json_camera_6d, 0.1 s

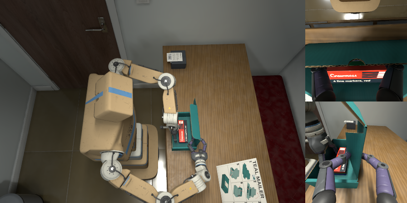R 267 229 1368, 0 -76 66, 100 -3 -2, 20, tips 0 -21 144, 0 16 144. L 153 208 1520, 17 39 91, -1 -92 40, 106, tips 0 62 146, 0 -61 146. Base. Camera 1501, -3 -39 -92
{"right": {"position": [0.267, 0.229, 1.368], "rotation": [-0.034, -0.655, -0.755, 0.999, -0.025, -0.023], "gripper": 0.020, "thumb": [0.000, -0.021, 0.144], "index": [0.000, 0.016, 0.144]}, "left": {"position": [0.153, 0.208, 1.520], "rotation": [-0.986, 0.079, 0.146, -0.014, -0.918, 0.397], "gripper": 0.106, "thumb": [0.000, 0.062, 0.146], "index": [0.000, -0.061, 0.146]}, "base": [0.000, 0.000, 0.000]}

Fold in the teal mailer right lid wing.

{"right": {"position": [0.270, 0.223, 1.371], "rotation": [-0.034, -0.655, -0.755, 0.999, -0.024, -0.024], "gripper": 0.013, "thumb": [0.000, -0.017, 0.144], "index": [0.000, 0.012, 0.144]}, "left": {"position": [0.152, 0.211, 1.528], "rotation": [-0.986, 0.076, 0.146, -0.013, -0.921, 0.391], "gripper": 0.091, "thumb": [0.000, 0.059, 0.147], "index": [0.000, -0.057, 0.147]}, "base": [0.000, 0.000, 0.000]}
